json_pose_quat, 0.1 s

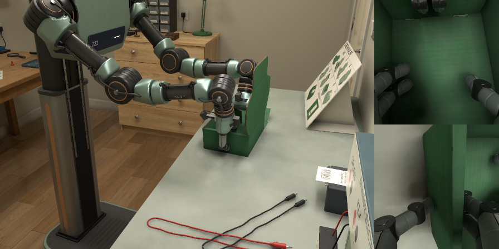R 628 -76 31, -1 36 -93, -1 93 36, 10, tips 0 -11 143, 12 16 146, -12 16 146. L 624 45 22, 1 -51 -86, -99 9 -7, 71, tips 0 46 145, 12 -43 146, -12 -40 146. Base. Camera 963 -1149 601, -37 83 -41, 91 41 0
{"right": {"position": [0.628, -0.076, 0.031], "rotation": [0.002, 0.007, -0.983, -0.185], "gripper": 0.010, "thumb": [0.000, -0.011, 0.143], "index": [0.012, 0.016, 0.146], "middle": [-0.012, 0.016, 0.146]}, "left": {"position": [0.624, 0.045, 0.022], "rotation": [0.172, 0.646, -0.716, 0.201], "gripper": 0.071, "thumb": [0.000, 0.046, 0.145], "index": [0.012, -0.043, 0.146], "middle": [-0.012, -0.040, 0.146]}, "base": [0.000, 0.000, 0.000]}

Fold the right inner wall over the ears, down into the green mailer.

{"right": {"position": [0.628, -0.077, 0.030], "rotation": [0.004, 0.011, -0.971, -0.238], "gripper": 0.000, "thumb": [0.000, 0.008, 0.133], "index": [0.012, -0.002, 0.139], "middle": [-0.012, -0.003, 0.138]}, "left": {"position": [0.621, 0.046, 0.004], "rotation": [0.173, 0.648, -0.715, 0.197], "gripper": 0.070, "thumb": [0.000, 0.043, 0.146], "middle": [-0.012, -0.046, 0.147]}}
